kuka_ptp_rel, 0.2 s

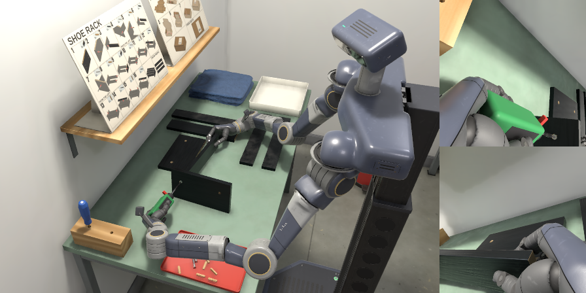R joints 25 38 31 32 61 -85 -46, 578 -275 38, 11 92 -37, 98 -3 21, 6, tips 28 37 122, 18 60 124, 7 58 126, -12 55 121, -27 54 109. L joints 44 45 -51 49 98 -68 28, 601 186 102, -8 -99 -12, -81 -1 59, 34, tips 22 -24 124, 19 -75 125, 4 -72 125, -13 -67 121, -28 -69 109. Torso joints 608. Base. Camera 131 1002 1093, 24 -75 -62, -95 -31 0

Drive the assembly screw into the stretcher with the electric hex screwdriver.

R: GRIP(0.0)
L: PTP_REL {A1 0.00, A2 0.10, A3 0.06, A4 -0.11, A5 0.03, A6 -0.11, A7 -0.04}
L: GRIP(18.8)
L: SET_thumb({thumb_x 1.6, thumb_y -0.2, thumb_z -1.0})
L: SET_middle({middle_x 0.0, middle_y 1.3, middle_z -1.0})
